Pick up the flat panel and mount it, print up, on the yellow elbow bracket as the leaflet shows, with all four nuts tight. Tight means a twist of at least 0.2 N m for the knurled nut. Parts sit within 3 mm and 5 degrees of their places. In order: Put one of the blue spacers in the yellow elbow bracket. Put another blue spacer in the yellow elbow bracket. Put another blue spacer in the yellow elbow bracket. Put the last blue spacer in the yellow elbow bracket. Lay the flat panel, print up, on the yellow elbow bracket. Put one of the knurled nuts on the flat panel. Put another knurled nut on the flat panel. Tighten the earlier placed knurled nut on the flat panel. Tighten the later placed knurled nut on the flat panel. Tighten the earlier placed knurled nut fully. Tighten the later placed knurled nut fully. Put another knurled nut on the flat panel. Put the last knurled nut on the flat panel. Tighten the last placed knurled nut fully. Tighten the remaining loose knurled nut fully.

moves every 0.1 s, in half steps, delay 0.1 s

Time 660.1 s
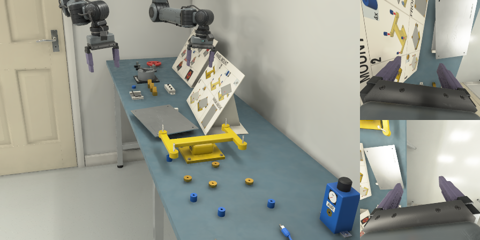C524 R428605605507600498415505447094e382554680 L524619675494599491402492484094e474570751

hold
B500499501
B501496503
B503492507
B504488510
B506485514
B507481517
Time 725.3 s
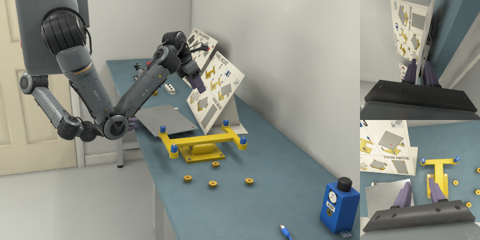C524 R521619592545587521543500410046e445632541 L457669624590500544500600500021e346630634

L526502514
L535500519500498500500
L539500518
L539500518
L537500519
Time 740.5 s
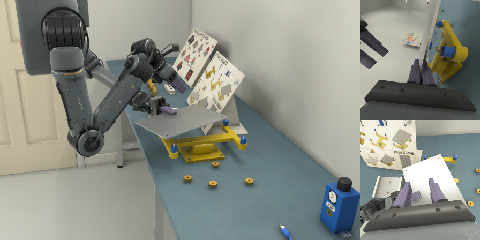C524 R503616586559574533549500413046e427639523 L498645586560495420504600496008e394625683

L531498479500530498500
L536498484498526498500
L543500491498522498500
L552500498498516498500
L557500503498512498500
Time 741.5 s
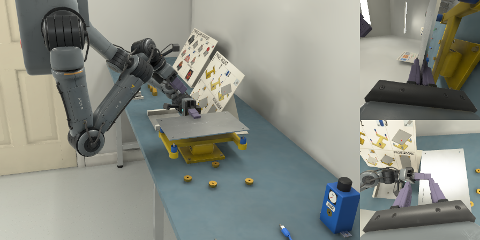C524 R503616586559574533549500413046e427639523 L521647583529496404502600496008e432614673

hold
hold
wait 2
L500496500494500501500
L502498500
L502502500498502500500
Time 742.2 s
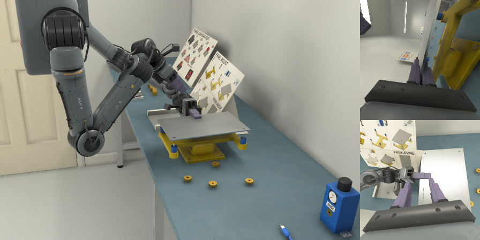C524 R503616586559574533549500413046e427639523 L520647583529495404502600496008e432614673

L502506500500502500500
L502508502500502502500
L502510500501502504500
L502506500
L502504500
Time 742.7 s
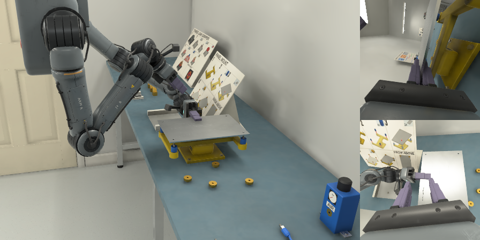C524 R503616586559574533549500413046e427639523 L521649583527498404499600498008e434613672

L502502502
L502500502
L500498500
L498498498
L499498496
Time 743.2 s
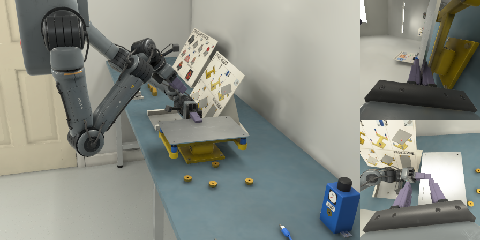C524 R503616586559574533549500413046e427639523 L521651583527499404499600498008e434613672

L501498496
L502498498
L504498499
L504498501
L500498502
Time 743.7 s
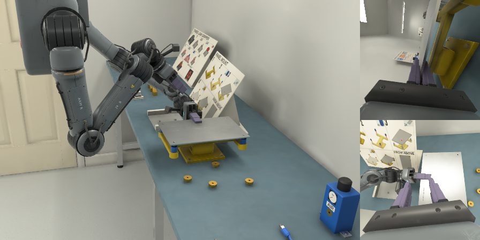C524 R503616586559574533549500413046e427639523 L521652583527499404499600498008e434614671

L500500502
L498502500
L500502498
L502502498
L502502498498500500500
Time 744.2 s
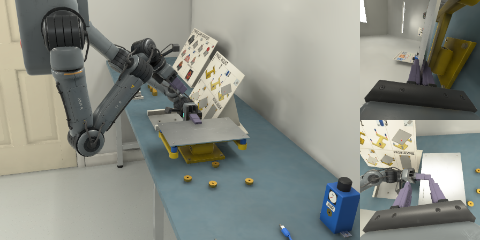C524 R503616586559574533549500413046e427639523 L521653583527498404499600498008e434614671

L502504500500500500500
L502502500500500500500
hold
hold
L500500500500500502510
L500500500500500502506
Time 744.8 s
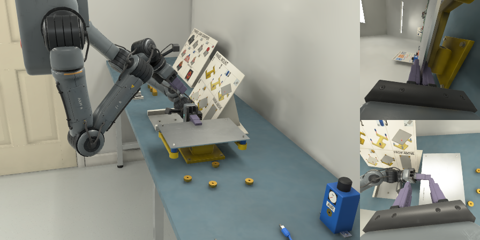C524 R503616586559574533549500413046e427639523 L521654583527500404499600500008e435614671

hold
hold
hold
hold
L497500509
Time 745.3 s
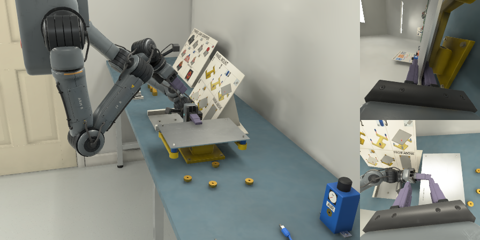C524 R503616586559574533549500413046e427639523 L521653583527500404499600500014e435613671

L493498523500500498500e493492523
L488498542499500496500e487490534
L485498559e479492538
L482500566500498502500
L484500567501494504500
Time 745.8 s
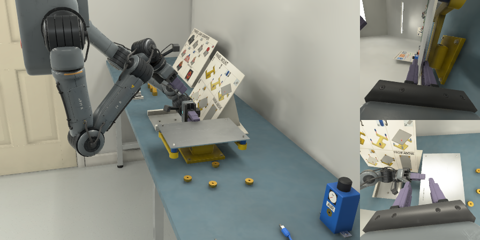C524 R503616586559574533549500413046e427639523 L519653592527500404500600500014e432612677

L497496571500482510500
L514490581498458525500
L525488587495440535500
L528486593491432536500e395524526
L531484596487428534500
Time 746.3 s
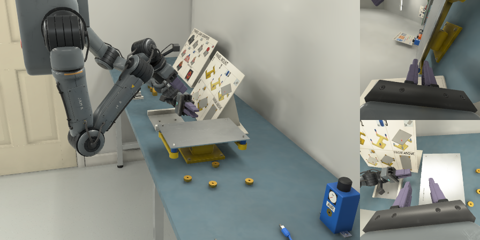C524 R503616586559574533549500413046e427639523 L520651613554506416483598496014e412616688

L528484593485428533500
L523488585483428533531
L518488576480426531500e456526476
L514490569480426531500
L509492559480428529500
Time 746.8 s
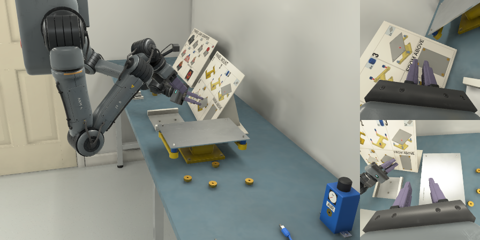C524 R503616586559574533549500413046e427639523 L527647638592522466466587463014e393621688

L500490551476430530500e498550421
L491488544470434529500e501558389
L484486539464440530500e509554371
L477486532456448531500e522542363
L470482529450452530500e535526383
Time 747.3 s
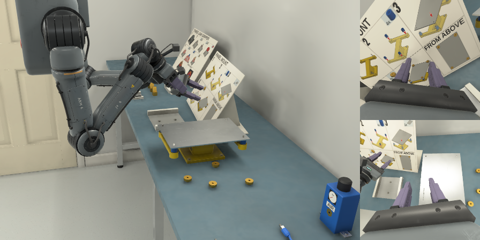C524 R503616586559574533549500413046e427639523 L525644653584550518481559421045e392636656

L463476526444454531500e551510409
L463474520442458533500e563494462
L464474516446458532500e567482526
L468474515456462529500
L477480512471470521500
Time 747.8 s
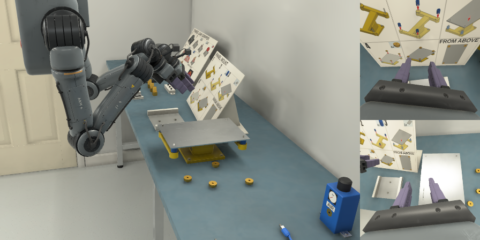C524 R503616586559574533549500413046e427639523 L515638659560579515507514401045e404636647

L488488504484482515500
L496496499493492507500
L500500498
hold
hold
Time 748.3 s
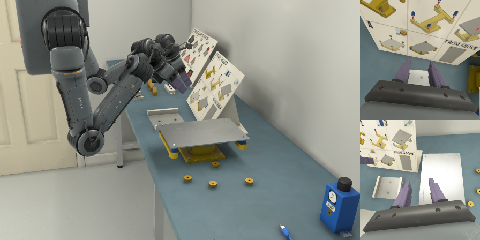C524 R503616586559574533549500413046e427639523 L511635661549586511521500402045e410633654

R500498500 L502496500
R500490500e501492496 L502490500e501492496
R500480500e501480496 L500480500e499480494
R500470500e499468496 L500470500e500470498
R500462500e500462500 L500460500e502462500
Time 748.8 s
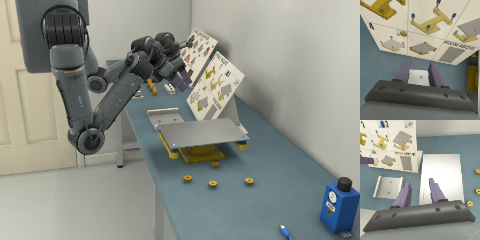C524 R503614586559574533549500413046e427637523 L512633661549587511521500402045e410631654

R500452500e501460508 L500452500e505458503
R500450500e502460510 L500450500e505456505
R500456500e501460504 L500456500e502458502
R500460500e500460498 L500462500e502460500
R500460500e500460498 L500462498e502460500
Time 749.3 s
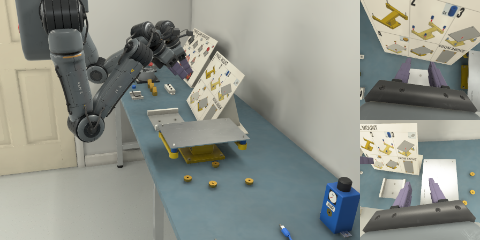C524 R503601586559574533549500413046e427626524 L512620661549586511521500402045e411620655

R500460500e498460500 L500458500e502460500
R500458500e498460502 L500458500e502460500
R500462500e500460498 L500462500e500460498
R500462500e499460496 L500462500e500460498
R500460500e500460498 L500460500e502460500
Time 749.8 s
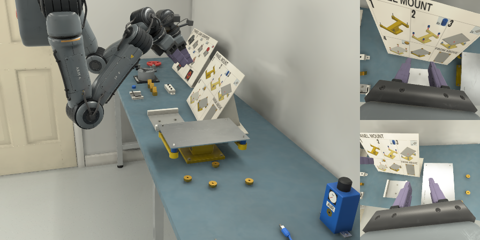C524 R503589586559574533549500413046e427612524 L512608661549587511521500402045e411606655

R500458500e500460500 L500460500e502460500
R500460500e498460500 L500460500e500460500
R500460500e498460500 L500460500e502460500
R500460500e500460500 L500460500e502460500
R500460500e500460498 L500462500e500460498
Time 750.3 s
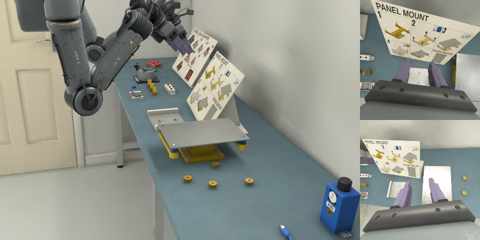C524 R503577586559574533549500413046e427601524 L512596661549587511521500402045e411595655

R500460500e500460498 L500460500e500460498
R500462500e499460496 L500462500e500460498
R500468500e497460490 L500468500e497462494
R500478500e496468486 L500478500e495470493
R500490500e499482492 L498488500e497484496
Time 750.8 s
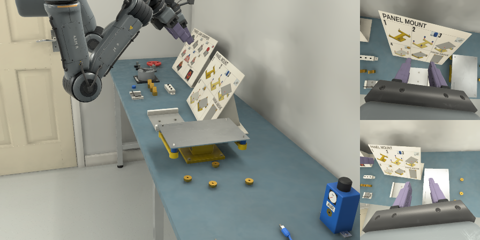C524 R503568586559574533549500413046e427591523 L512587661549586511521500402045e410586654

Re500496498 Le500496500
L500498500
hold
hold
hold
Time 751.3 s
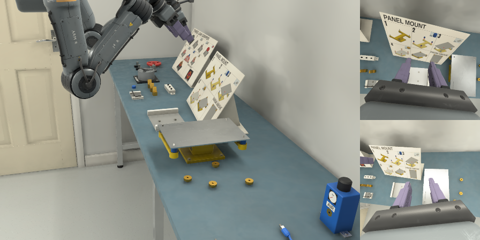C524 R503567586559574533549500413046e427589522 L512585661549586511521500402045e410584654

L500500500 B502497498
B508490492
B517481485
B525472478
B531465472
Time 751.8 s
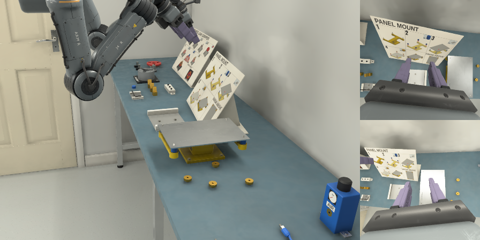C524 R510567578560574531546500411046e431589518 L521586653549587509518500402045e416584650

B535459468
B538455465
B540453464
B540453464
B537455465
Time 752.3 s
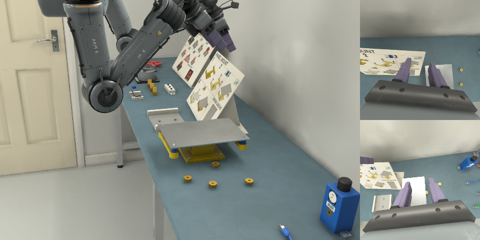C524 R535567544563574523534500406046e448589496 L556586617550586503505500400045e451584629

B533460468
B529466473
B523474480
B515483486
B507492493
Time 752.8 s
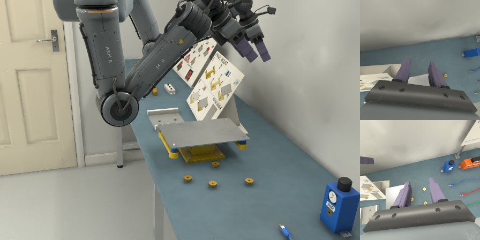C524 R553567515566574517524500403046e461589475 L581585585550586497495500400045e479584607

hold
hold
hold
hold
R504512487498500502500 L490512489507506505504
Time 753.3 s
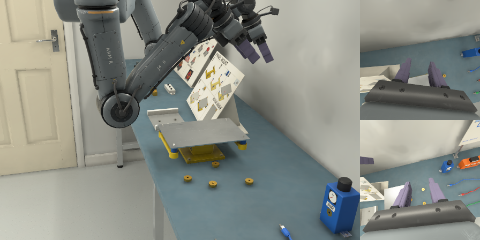C524 R553567513566574516524500403046e463589473 L582586583550587497494500400045e482584604

R508528472497502505500 L476524477516516510500
R509546456497502507500 L462538463522524515500
R513558439495504509500 L452550451527532520500
R516566433494504511500 L445558446530538524500
R520570430492504511500 L443558442530540526500
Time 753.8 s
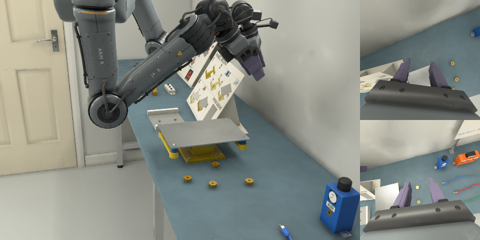C524 R556578502561578512522498402046e456590473 L572595574538592505471517406049e482582611

R517570429492504511500e483498519 L441558442529542528500
R517568427494504511500e493498531 L441558442527542530500
R516572433494504511500e503498522 L440558440523542533500
R515576437493504509500e511500494 L442558440521542533500
R513582450495502507500e508504448 L442558440517542534500
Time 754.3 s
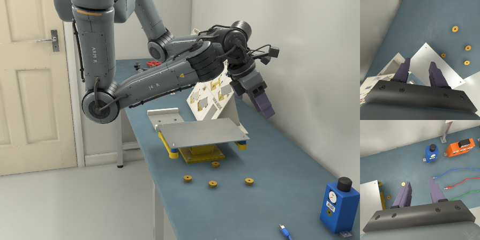C524 R561599483552585505519494402046e452589480 L556612558516597520431525432049e485582608

R509588466497502505500e497502399 L443560444515540534500
R504592483 L447564447513536532500
R499592494 L457566456508530529500
R498580500 L467562469505524521500
R498566502e499484443 L477556479504516514500
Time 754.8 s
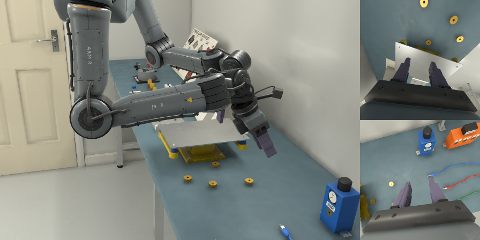C524 R563623476550587502518492402046e452587451 L542630543496595530407507463049e483584594

R499550504 L486554486502510510500
R498536502500500500500 L490554487501508508500
R500518500 L493554491501506506500
R500504500 L495552495
L498546500
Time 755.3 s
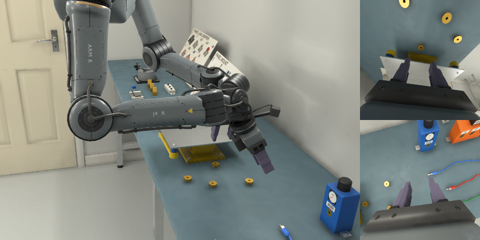C524 R563634476550587502518492402046e452584441 L538647540490594533404500471049e481584586

L500536500
R500500500 L500518500
L500504500
L500500500
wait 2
L499520506
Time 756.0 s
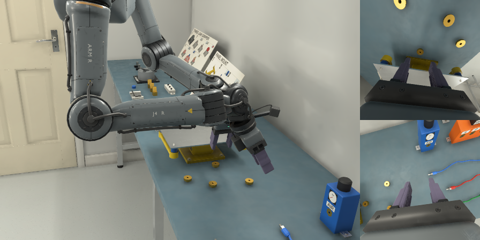C524 R562634476550587502518492402046e452584441 L538652540490594533404500471049e481584585

L496542515
L493562521
L492574526
L491568524
L493552519500502500500
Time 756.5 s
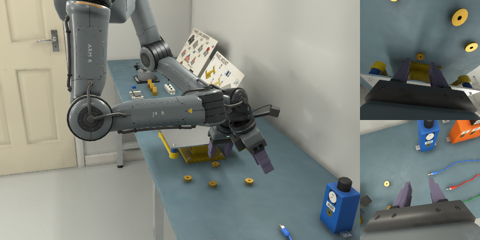C524 R562634476550587502518492402046e452584441 L537665544490594533404500471049e479585584

L496540513
L498532510
L499516506
L500504502
hold
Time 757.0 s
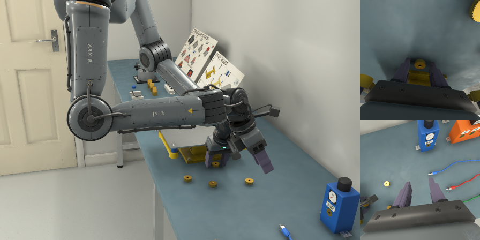C524 R562634476550587502518492402046e452584441 L536675548490594533404500472049e479585583

hold
hold
L500500500500500500460
L500500500500500500460
L500500500500500500460
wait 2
L500500500500500500466
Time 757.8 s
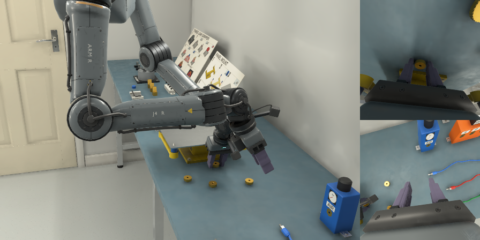C524 R562634476550587502518492402046e452584441 L536675548490594533404500472024e479585583

hold
hold
L500496498
L501480494
R498502502500502502504 L504462487
R490510516507514507500 L505446481
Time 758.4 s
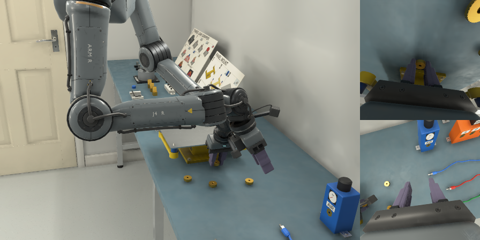C524 R562634476550587502517492402046e452584441 L536672547491594533404500472024e479585583

R478520530516530512500 L507436479
R461536546523552519500 L507434481
R449546562528568524500 L506432485
R444550571529578528500 L506422501
R442552574527584528500 L506420523500498500500
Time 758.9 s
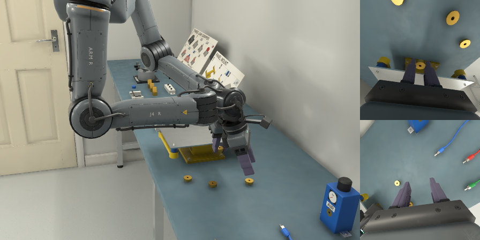C524 R551644490532595501464513408050e449588457 L538651542491594533404500472024e480585587

R440552574522584527500 L511450559e487506545
R438552574517586530500 L516482591500496502500
R441552576513586530500 L517500609
R446552571508582527500 L521502608500496500500
R457562551503562520500 L518504606502496500500
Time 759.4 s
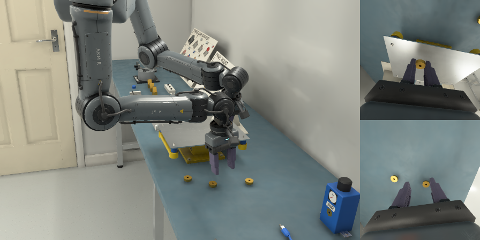C524 R536657509508600501409508460050e451590468 L542645563489594532405500470024e476586599

R474568530500538512500e512498551 L518504606502496500500
R490558514499516506500e508498541 L518502604500496500500
R497546505 L520502604500496500500
R499538496 L517502597
R500530498 L515504583502498500500
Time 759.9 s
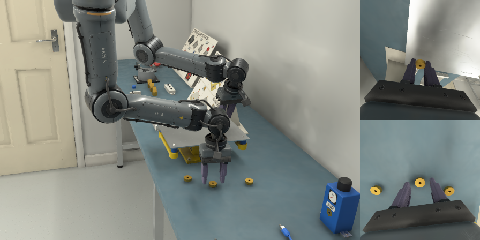C524 R531674515499600500401499484050e454589481 L547645595488594532406499466024e470586612

R500516500 L511510557
R502504500 L504514528500498498500
L501510508
L500502502500500500500
hold
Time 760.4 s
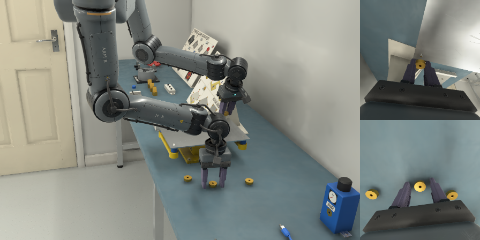C524 R531676515500600500401500484050e455589482 L548648604488594532407500464024e469586613

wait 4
R500500500500500500460
R500500500500500500460
R500500500500500500460
hold
hold
R500500500500500500466
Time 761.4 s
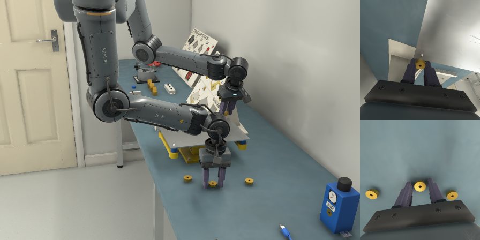C524 R531676515500600500401500484034e455589482 L548648604488594532406500465024e469586613

hold
hold
R500490500
R498472500500498500500
R491462505500478500500
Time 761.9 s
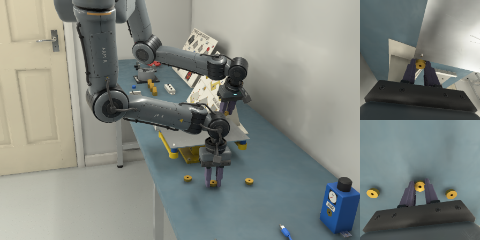C524 R531674515500600500401500484026e454589481 L548647604488594532407500465024e469586613

R478462515500444500500
R467464521500420500500
R461464524500410500500
R461464526500406502500
R461464526500406502500 L500500500
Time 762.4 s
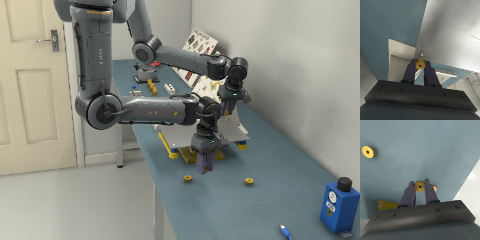C524 R523664520500600499431500427026e451590471 L548648603488594532407500465024e470586613

R461464526502406500500
R461464524502406502500
R461464524500406502500
R464464528500408500500
R461464526500408500500
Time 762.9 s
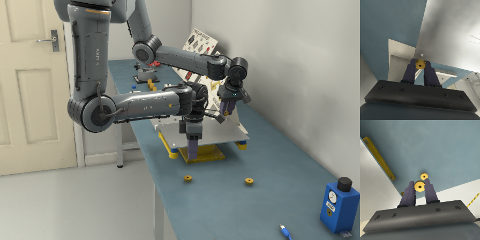C524 R512653527500600500517500401026e448589465 L548648603488594532407500465024e469586613

R461464524500408502500e483498507
R461464526500406502500e481498519
R462464528500406500500e478498542
R467472523500416500500e478498552
R470486519500430502500e481498549
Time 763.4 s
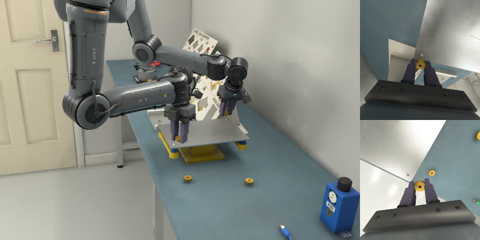C524 R502643534501600500588499452026e444589469 L548648603488594532407500465024e469586613

R480502513498448502500e495498531
R487518508498470500500e513502508
R495528505500486500500e525504494
R498528502e528504488
R500520500e523502488
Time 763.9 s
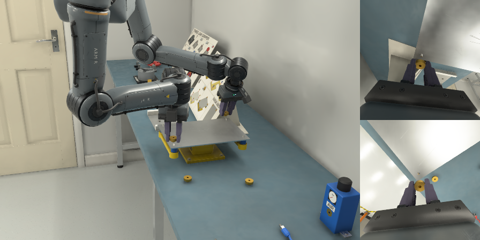C524 R497648537500600500599500486026e446589474 L548648603488594532406500465024e469586613

R500510500
hold
hold
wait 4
R500500502 L502500498
R501500506 L503500493
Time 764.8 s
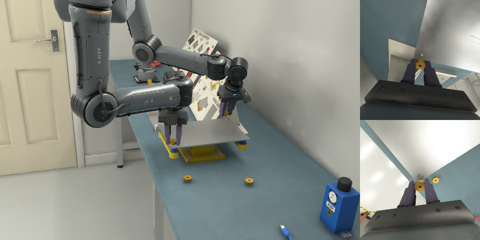C524 R497649537500600500599500485026e448589473 L548648603488594532407500465024e469586613

R502500510 L503502491
R502500512 L503502491
R502500512 L503502491
R502500510 L503502493
R500502510 L501504496
